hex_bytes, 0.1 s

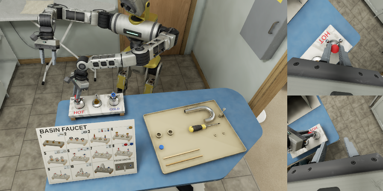R -472 743 839, -6 88 -48, -99 0 12, 50. L -332 887 735, -30 92 -23, -63 -1 77, 23. Base. Camera 1040, 4 76 64, 100 -5 0

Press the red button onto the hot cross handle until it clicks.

8008008008008008008AB7F4801821800800800E20800800800
